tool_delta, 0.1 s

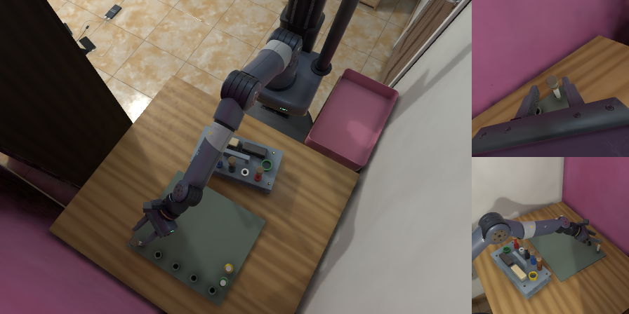R -293 979 92, -71 50 -49, -57 -1 82, 44. Base. Camera 1116, 1 94 34, 100 -1 0

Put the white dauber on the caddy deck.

R498500511500500500500 B500500500
